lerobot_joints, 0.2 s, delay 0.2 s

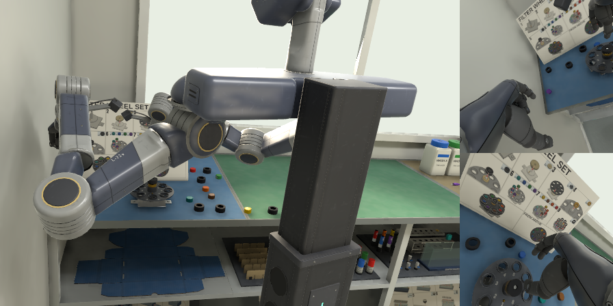R joints -28 66 -46 57 6 -102 78, 532 145 140, 0 0 -100, 94 -35 0, 48, tips 15 15 124, 24 78 125, 6 78 125, -10 40 64, -22 39 58. L joints 103 71 -66 115 77 -83 5, 372 420 217, 0 0 -100, -100 0 0, 54, tips 15 1 124, 15 -94 125, 6 -43 75, -10 -40 66, -21 -39 59. Torso joints 611. Base. Camera -666 556 613, 82 -48 -32, -47 -88 11
{"right_j1.pos": -28.0, "right_j2.pos": 65.6, "right_j3.pos": -46.5, "right_j4.pos": 56.6, "right_j5.pos": 5.8, "right_j6.pos": -102.5, "right_j7.pos": 77.7, "right_grip.pos": 50, "right_thumb_x.pos": 14.8, "right_thumb_y.pos": 15.3, "right_thumb_z.pos": 124.1, "right_index_x.pos": 23.9, "right_index_y.pos": 78.2, "right_index_z.pos": 125.3, "right_middle_x.pos": 6.3, "right_middle_y.pos": 78.2, "right_middle_z.pos": 125.2, "right_ring_x.pos": -9.7, "right_ring_y.pos": 39.9, "right_ring_z.pos": 64.4, "right_little_x.pos": -21.6, "right_little_y.pos": 38.9, "right_little_z.pos": 57.7, "left_j1.pos": 102.6, "left_j2.pos": 70.5, "left_j3.pos": -65.5, "left_j4.pos": 115.3, "left_j5.pos": 77.3, "left_j6.pos": -82.9, "left_j7.pos": 5.4, "left_grip.pos": 57, "left_thumb_x.pos": 14.9, "left_thumb_y.pos": 0.8, "left_thumb_z.pos": 124.5, "left_index_x.pos": 14.6, "left_index_y.pos": -93.9, "left_index_z.pos": 125.5, "left_middle_x.pos": 6.0, "left_middle_y.pos": -43.3, "left_middle_z.pos": 74.6, "left_ring_x.pos": -9.9, "left_ring_y.pos": -40.0, "left_ring_z.pos": 66.1, "left_little_x.pos": -21.1, "left_little_y.pos": -39.3, "left_little_z.pos": 59.4, "t1.pos": 611.5, "forward.pos": 0.0, "left.pos": 0.0, "turn_left.pos": 0.0}

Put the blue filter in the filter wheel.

{"right_j1.pos": -27.4, "right_j2.pos": 65.6, "right_j3.pos": -46.4, "right_j4.pos": 57.2, "right_j5.pos": 6.1, "right_j6.pos": -101.7, "right_j7.pos": 76.4, "right_grip.pos": 50, "right_thumb_x.pos": 15.0, "right_thumb_y.pos": 15.4, "right_thumb_z.pos": 124.2, "right_index_x.pos": 23.9, "right_index_y.pos": 78.4, "right_index_z.pos": 125.3, "right_middle_x.pos": 6.3, "right_middle_y.pos": 78.1, "right_middle_z.pos": 125.1, "right_ring_x.pos": -9.7, "right_ring_y.pos": 40.0, "right_ring_z.pos": 65.3, "right_little_x.pos": -20.6, "right_little_y.pos": 38.8, "right_little_z.pos": 59.7, "left_j1.pos": 102.7, "left_j2.pos": 70.5, "left_j3.pos": -65.5, "left_j4.pos": 115.2, "left_j5.pos": 77.3, "left_j6.pos": -82.9, "left_j7.pos": 5.4, "left_grip.pos": 57, "left_thumb_x.pos": 15.0, "left_thumb_y.pos": 1.4, "left_thumb_z.pos": 124.4, "left_index_x.pos": 14.6, "left_index_y.pos": -94.1, "left_index_z.pos": 125.5, "left_middle_x.pos": 6.0, "left_middle_y.pos": -43.5, "left_middle_z.pos": 74.1, "left_ring_x.pos": -9.9, "left_ring_y.pos": -39.9, "left_ring_z.pos": 66.1, "left_little_x.pos": -20.9, "left_little_y.pos": -39.3, "left_little_z.pos": 59.4, "t1.pos": 611.5, "forward.pos": 0.0, "left.pos": -0.2, "turn_left.pos": 0.0}
